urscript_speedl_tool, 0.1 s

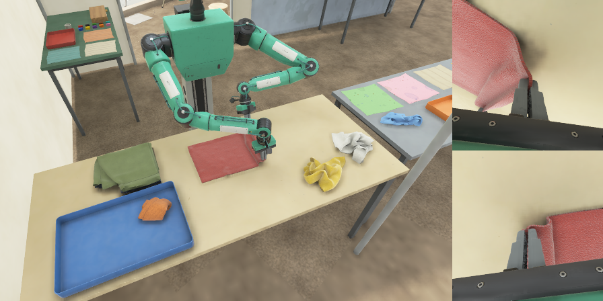R 173 1041 966, 8 100 4, -93 9 -35, 4. L 108 1026 1209, 14 88 -45, 73 21 65, 3. Base. Camera 1870, -1 72 70, 100 2 0

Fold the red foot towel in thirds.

speedl(in_tool([-0.002, -0.039, 0.045, -0.20, -0.03, 0.00]), a=5) # right
rq_move(255) # right
speedl(in_tool([-0.004, 0.062, 0.039, 0.14, -0.10, -0.44]), a=5) # left
rq_move(254) # left
set_base([0.000, 0.000, 0.00])
